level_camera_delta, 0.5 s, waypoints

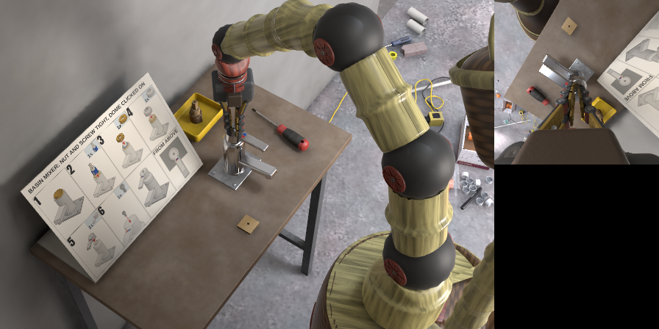R -34 1314 1057, 0 100 0, -99 0 -10, 7. Base. Camera 1493, 0 81 58, 100 0 0

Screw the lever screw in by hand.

R495500502500597500498 B500500500
